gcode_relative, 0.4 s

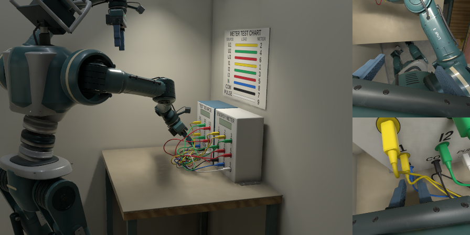R 670 -156 66, 52 -36 -77, -58 -81 -1, 24. L 257 -132 507, -8 -12 -99, -76 -63 14, 110. Base. Camera -770 -1243 520, 76 62 -19, 63 -77 1

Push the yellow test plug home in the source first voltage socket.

T1 G91 G1 X-36.3 Y33.4 Z71.6 A2.1 B3.2 C0.4 S23.8
